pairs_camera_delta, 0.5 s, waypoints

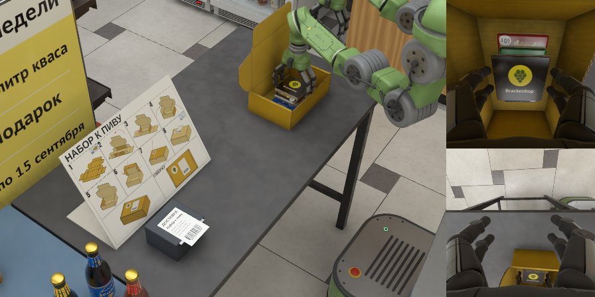R 374 -441 2123, -8 68 73, 80 48 -36, 101, tips 18 -59 147, 18 59 147, -18 58 147, -18 -58 147. L 239 -213 1996, -1 72 70, 80 42 -43, 100, tips 18 58 147, 18 -58 146, -18 -58 147, -18 58 146. Base. Camera 1298, 0 -71 -70

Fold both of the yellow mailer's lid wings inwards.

R: position x=-1 y=-68 z=-70 rotation rx=-0.1 ry=+0.2 rz=+0.2 grip=-1 thumb thumb_x=+0 thumb_y=+0 thumb_z=+0 index index_x=+0 index_y=+0 index_z=+0 middle middle_x=+0 middle_y=-1 middle_z=+0 ring ring_x=+0 ring_y=+1 ring_z=+0 | L: position x=-3 y=-68 z=-73 rotation rx=+0.2 ry=+0.2 rz=-0.2 grip=+1 thumb thumb_x=+0 thumb_y=+0 thumb_z=+0 index index_x=+0 index_y=+1 index_z=+0 middle middle_x=+0 middle_y=+1 middle_z=+0 ring ring_x=+0 ring_y=-1 ring_z=+0
